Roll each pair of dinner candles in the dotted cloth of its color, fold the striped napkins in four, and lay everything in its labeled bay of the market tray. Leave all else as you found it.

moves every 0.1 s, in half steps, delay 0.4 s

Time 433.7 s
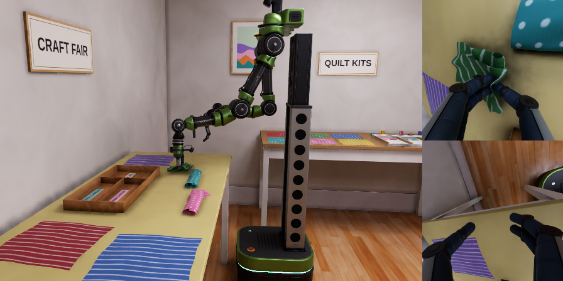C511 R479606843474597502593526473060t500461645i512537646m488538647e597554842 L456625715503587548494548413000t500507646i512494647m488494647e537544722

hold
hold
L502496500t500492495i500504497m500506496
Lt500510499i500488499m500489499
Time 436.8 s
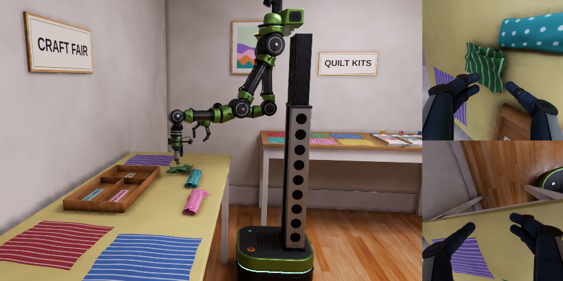C511 R479606843474597502593526473060t500461645i512537646m488538647e597554842 L456610705503587549495550413044t500531646i512470647m488470646e537544719

R472504472501496492500t500506499i500496500m500495499 L488500554490540512500
R471506470501496492500t500502500i500498500m500498500 L486500557490544512500
R469504470501494492500t500506499i500495499m500495499 L486500557488544512500
R471506468499494492500t500500501i500499500m500499500 L486500555488544514500
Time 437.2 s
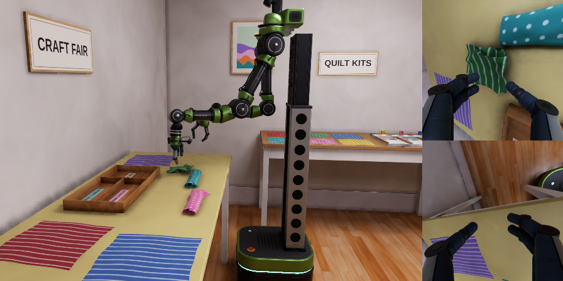C511 R476607840476597502594523475051t500465646i512533646m488533647e593554842 L454610710506589546481546413046t500532646i512469647m488469646e538544721

R471504468499494494500t500499500m500501500 L488500554490542514500
R471504470499496494500m500501500 L488500556490542512500
R471504470501496494500t500499500i500501500 L488500556490542512500
R469504470501496492500 L488500556490542512500
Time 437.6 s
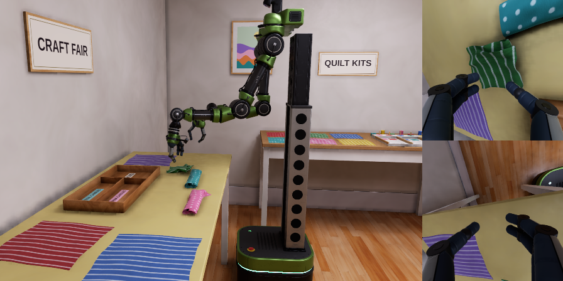C511 R471608835481598501596519478043t500470645i512530646m488530646e584554841 L451611720511592537456538419046t500532646i512469647m488469646e539545726

R469504470499494492500 L488500554490542514500
R471506470499494492500 L488500554490544514500
R471504470499494494500 L488500554490544514500
R471504468501496494500 L488500554490542512500
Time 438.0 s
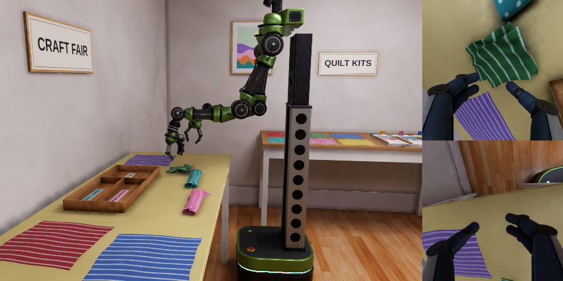C511 R466609830485599501597515480045t500468645i512530646m488531646e579554840 L449611728513595529436530429046t500532646i512469647m488469646e540546729

R469504468499496494500 L488500556490542512500
R471504468499496492500 L488500556490542512500
R471504470499494492500 L488500556490542514500
R471504470501494492500 L490502554490542514500
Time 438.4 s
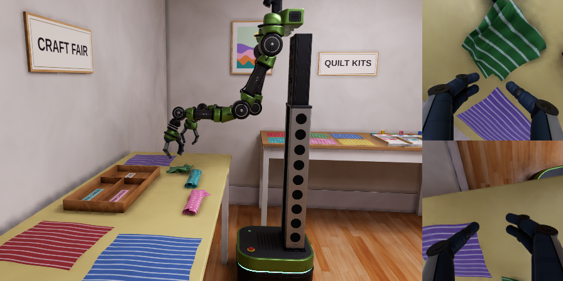C511 R461610825489599501598511483046t500468645i512531646m488531646e570553838 L447611737512597520418521447046t500532646i512469647m488469646e541546732

R469504470501494494500 L490500554490544514500
R471504470501496494500 L490500554490542512500
R474504471499496494500 L489500550490540512500
R476502475499496494500 L490500544492534511500
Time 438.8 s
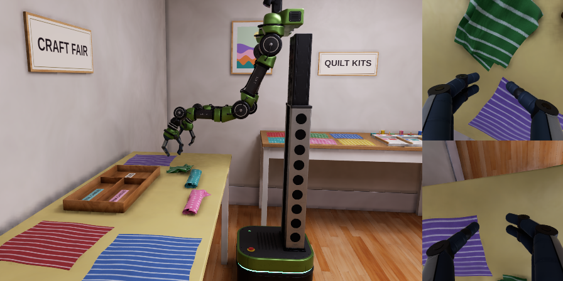C511 R456611819494600500599506486046t500468645i512531646m488531646e562551836 L444612747509599510406511468046t500532646i512469647m488469646e542547736

R483500482 L495500533493526509500
R488500488500498498500 L497500523497518505500
hold
hold
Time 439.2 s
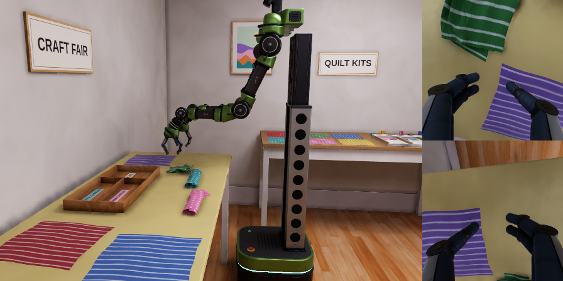C511 R451612814498600501599502489046t500468645i512531646m488531646e554548833 L442612755503600502400503492046t500532646i512469647m488469646e542547739

hold
R502498500
hold
hold
